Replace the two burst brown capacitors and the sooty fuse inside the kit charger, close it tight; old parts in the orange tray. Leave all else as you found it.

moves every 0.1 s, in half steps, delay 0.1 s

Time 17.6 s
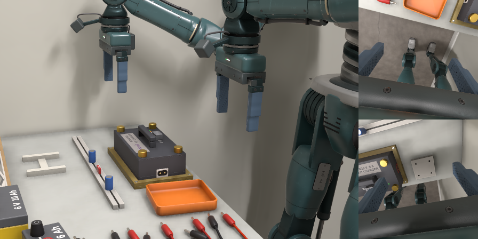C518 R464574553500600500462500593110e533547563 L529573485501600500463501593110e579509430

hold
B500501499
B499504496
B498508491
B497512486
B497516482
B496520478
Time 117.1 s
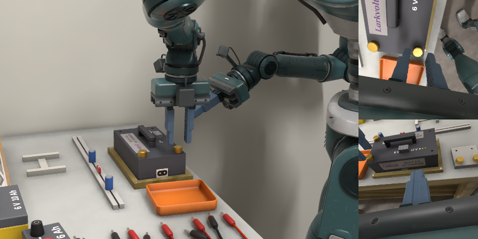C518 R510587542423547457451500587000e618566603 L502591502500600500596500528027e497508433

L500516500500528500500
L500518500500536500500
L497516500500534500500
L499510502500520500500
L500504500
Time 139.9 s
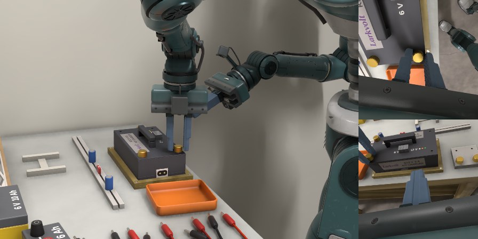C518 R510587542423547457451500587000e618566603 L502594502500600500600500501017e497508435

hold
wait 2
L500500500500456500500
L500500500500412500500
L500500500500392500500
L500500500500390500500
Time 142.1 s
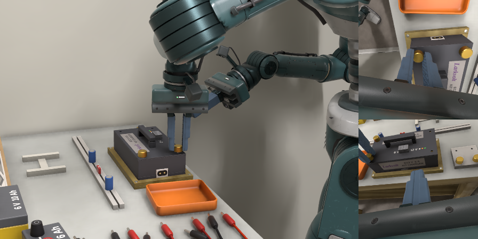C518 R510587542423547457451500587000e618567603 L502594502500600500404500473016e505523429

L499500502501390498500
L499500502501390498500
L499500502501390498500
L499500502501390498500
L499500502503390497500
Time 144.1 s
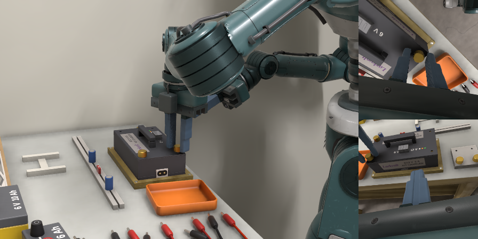C518 R510587542423547457451500587000e618566603 L502594502500600500563500422026e510531428

L500500500500610500500
L500500500499608502500e485478503
L500500500499608502500
L500500500499610502500
L500500500500610500500
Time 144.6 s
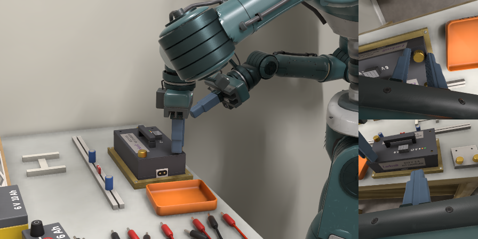C518 R510587542423547457451500587000e618566603 L502594502500600500469500405026e506526429

L500500500500608500500
L500500500500608500500
L500500500502610501500
L500500500502610501500e489480504
L501500498499610502500
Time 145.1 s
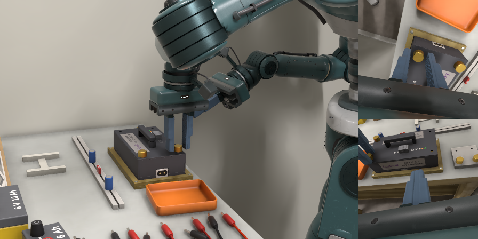C518 R510587542423547457451500587000e618566603 L502594502500600500403500475026e504522429

L500500500499610502500
L500500500500610500500
L500500500500608500500
L500500500500608503500
L502500501499608502500e488480508
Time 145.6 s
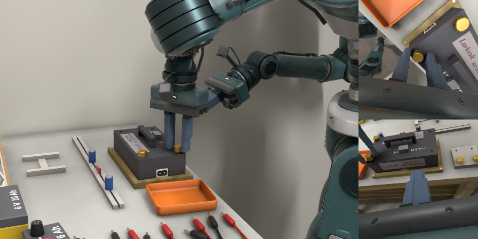C518 R510587542423547457451500587000e618566603 L502595502500600500426500567026e502518431

L500500500500610500500
L500500500500610500500
L501500498500610500500
L500500500499608502500
L499500502499610502500
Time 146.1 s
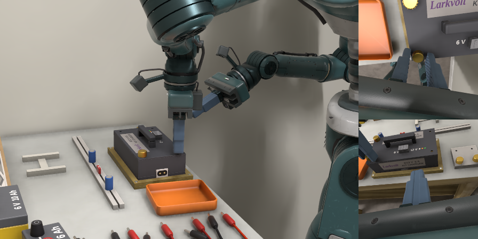C518 R510587542423547457451500587000e618566603 L502594502500600500517500599026e499514432

L500500500500610500500
L500500500500610500500e491480508
L500500500502608501500
L500500500502608501500
L501500498499602502500
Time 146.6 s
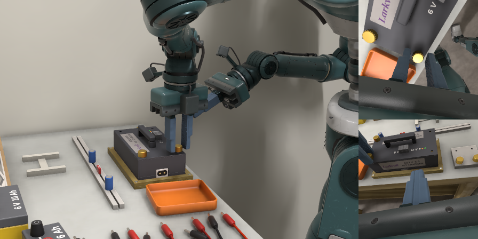C518 R510587542423547457451500587000e618566603 L502595503500600501592500540026e497509434

L500500500499566502500
hold
hold
L500498500500500500482
hold
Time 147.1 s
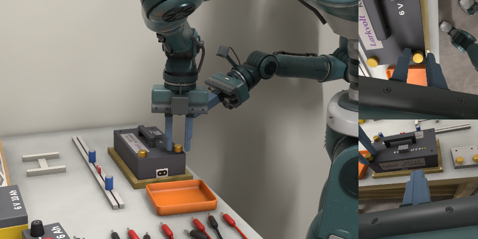C518 R510587542423547457451500587000e618566603 L502595502500600500600500502026e497508434

L500500500
hold
hold
hold
L500500500500456500500
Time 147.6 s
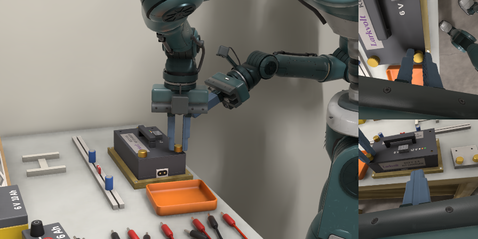C518 R510587542423547457451500587000e618566603 L502594502500600500600500502016e497508434

L500500500500410500500
L500500500501392498500e505510494
L500500500501390498500
L500500500501390498500
L500500500501392498500
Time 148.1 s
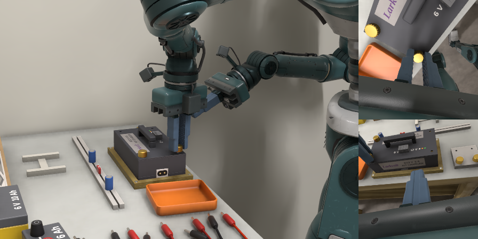C518 R510587542423547457451500587000e618566603 L502594502499600500560501580016e498512433

L500500500501392498500
L500500500503390497500
L500500500503388497500
L500500500501390498500
L500500500503392500500e507510495
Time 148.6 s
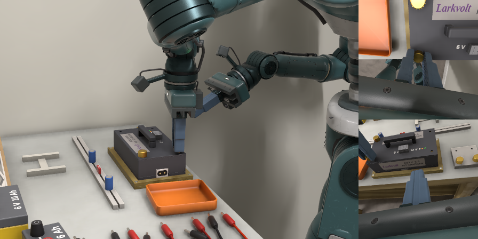C518 R510587542423547457451500587000e618566603 L502594502500600499466501594016e501517431

L500500500503390500500
L500500500501390498500
L499500502501390498500
L499500502503390500500
L499500502503390500500
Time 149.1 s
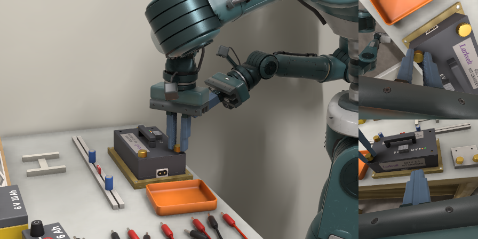C518 R510587542423547457451500587000e617567603 L502594502500600499402500522016e503521430

L499500502501392498500
L499500502501392498500e508512496
L499500502501390498500
L499502502501390498500
L499502502503390500500
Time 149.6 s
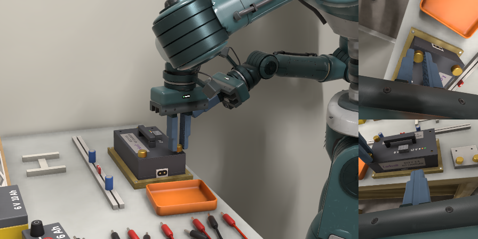C518 R510587542423547457451500587000e618566603 L502594502500600499428499430016e505525429

L499502502503392500500
L500500500501392498500e508512496
L500502500501390498500
L500502500501390498500
L500502500498390499500
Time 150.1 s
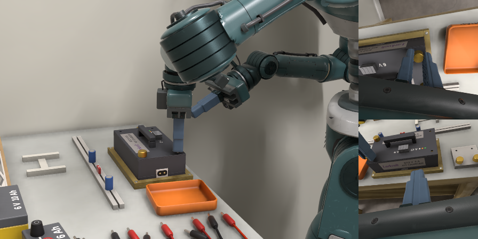C518 R510587542423547457451500587000e618566603 L502594502500600501519501402016e508529428

L499502502498390499500
L499500502501390498500e510516501
L500500500501390498500
L500500500500398500500
L500502500500434500500
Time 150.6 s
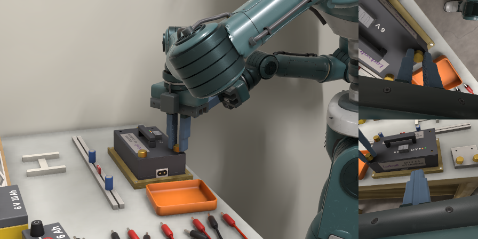C518 R510587542423547457451500587000e617567603 L502594502500600500592500461016e511534428

L500502500500474500500
hold
hold
L500496500
L500492500
hold
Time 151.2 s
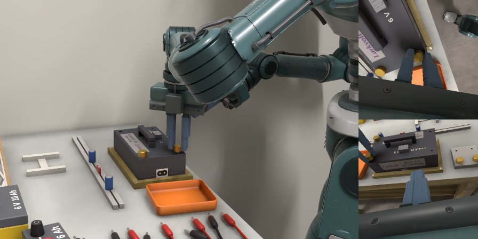C518 R510587542423547457451500587000e617567603 L502594502500600500596500472016e512534428

hold
hold
L500482500
L499464502500502500500
L495456506500510500500
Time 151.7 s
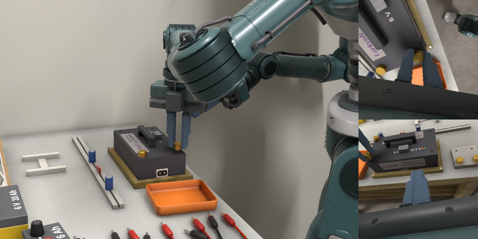C518 R510587542423547457451500587000e617567603 L502591502500600500596500471016e511533428

L491458514500518500500
L483470530500524500500
L474484549500524500500
L461496571500524500500
L449498588500524500500e462504588
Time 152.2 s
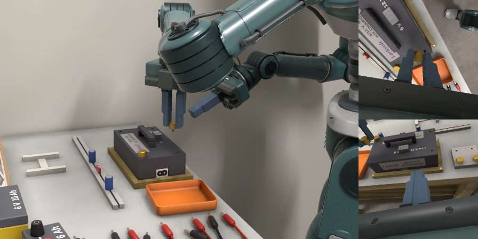C518 R510587542423547457451500587000e617567603 L497583510500600500589500455016e505533438

L445500595499524502500
L444500597500524503500
L444500597502524501500
L444500597502524501500
L444500597502524501500
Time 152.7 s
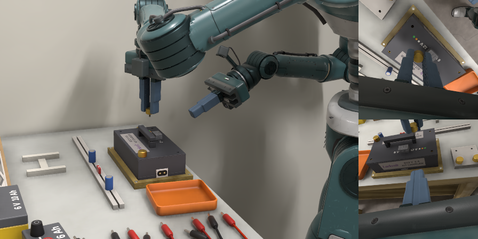C518 R510587542423547457451500587000e618566603 L483583535501600500577499436016e497532465

L444500597502524501500
L449500588500524503500
L457504576500526503500
L466516555502526501500
L477530536502524501500
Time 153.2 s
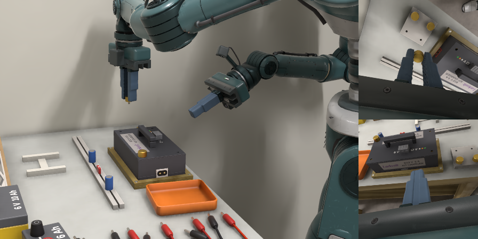C518 R510587542423547457451500587000e618566603 L470584558500600500561500420016e498526490

L487548518502524501500
L495558506500524500500
L499556502500524500500
L500544500502522501500
L500524500
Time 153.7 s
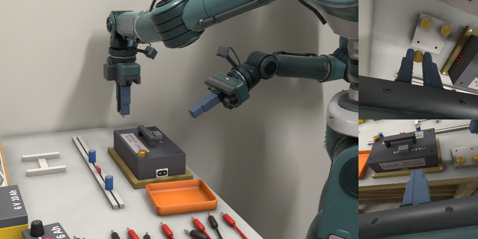C518 R510587542423547457451500587000e618566603 L467596562500600500541500409016e501529496

L500508500500504500500
L500500500
hold
hold
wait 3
L502510501
